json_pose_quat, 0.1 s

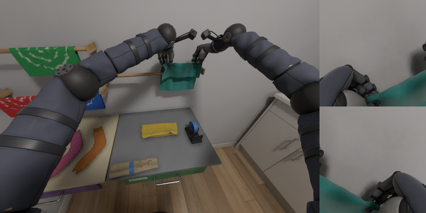R 759 -198 1214, 25 26 -93, 95 14 29, 2, tips 16 40 123, 21 58 125, 4 56 125, -12 58 121, -28 54 109. L 738 -58 1214, 31 -19 -93, -95 -14 -29, 1, tips 17 -41 122, 21 -58 125, 4 -56 124, -12 -58 121, -27 -55 109. Base. Head 0 39. Camera 136 0 1406, 78 0 -63, 0 -100 0
{"right": {"position": [0.759, -0.198, 1.214], "rotation": [0.012, 0.630, 0.754, 0.185], "gripper": 0.002, "thumb": [0.016, 0.040, 0.123], "index": [0.021, 0.058, 0.125], "middle": [0.004, 0.056, 0.125], "ring": [-0.012, 0.058, 0.121], "little": [-0.028, 0.054, 0.109]}, "left": {"position": [0.738, -0.058, 1.214], "rotation": [0.035, -0.731, 0.656, -0.182], "gripper": 0.001, "thumb": [0.017, -0.041, 0.122], "index": [0.021, -0.058, 0.125], "middle": [0.004, -0.056, 0.124], "ring": [-0.012, -0.058, 0.121], "little": [-0.027, -0.055, 0.109]}, "base": [0.000, 0.000, 0.000], "head": [-0.001, 0.681]}

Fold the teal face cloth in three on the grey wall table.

{"right": {"position": [0.745, -0.200, 1.227], "rotation": [0.029, 0.625, 0.753, 0.204], "gripper": 0.000, "thumb": [0.017, 0.057, 0.116], "index": [0.020, 0.048, 0.121], "middle": [0.004, 0.052, 0.122], "ring": [-0.012, 0.059, 0.121]}, "left": {"position": [0.724, -0.060, 1.227], "rotation": [0.057, -0.726, 0.656, -0.198], "gripper": 0.000, "thumb": [0.017, -0.055, 0.117], "index": [0.020, -0.047, 0.121], "middle": [0.004, -0.053, 0.123], "little": [-0.028, -0.055, 0.109]}, "head": [-0.002, 0.681]}
